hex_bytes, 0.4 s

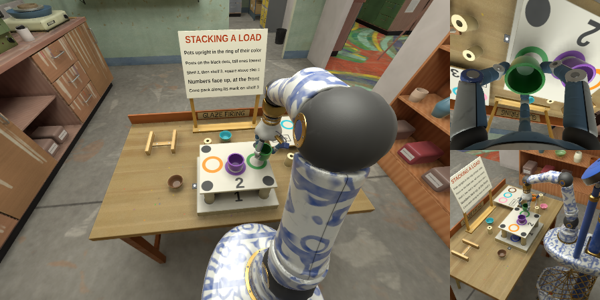R 151 514 452, 0 100 1, -99 0 12, 57, tips 0 -36 146, 32 18 146, -32 18 146. Base. Head -6 49. Camera 738, 0 75 66, 100 0 0

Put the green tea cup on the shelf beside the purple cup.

7FF8979447FE8017D9B45800800800800800800800800800800800800800800
